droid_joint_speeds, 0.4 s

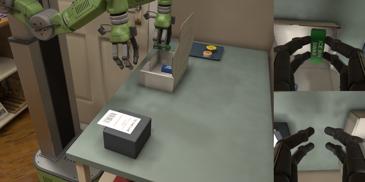R joints -3 -41 89 76 63 -151 -24, 435 -177 169, 17 1 -98, 0 100 1, 19, tips 19 -17 147, 18 18 147, -18 21 147, -18 -19 147. L joints -11 -23 87 49 60 -148 -19, 471 124 126, 0 1 -100, 1 100 1, 23, tips 19 16 146, 18 -22 146, -18 -25 146, -18 14 146. Torso joints 753. Base. Camera 775 -932 597, -31 77 -55, 93 38 0

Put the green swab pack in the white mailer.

[0.00, -0.02, 0.01, 0.02, 0.00, 0.00, 0.00, 0.97, 0.000, 0.009, 0.000, 0.000, -0.013, 0.000, 0.000, -0.014, 0.000, 0.000, 0.018, 0.000, -0.51, 0.61, -0.54, -0.29, -0.37, 0.46, 0.10, 0.94, 0.000, 0.000, 0.000, 0.000, 0.000, 0.000, 0.000, 0.000, 0.000, 0.000, 0.000, 0.000, 0.000, 0.000, 0.000, 0.000]
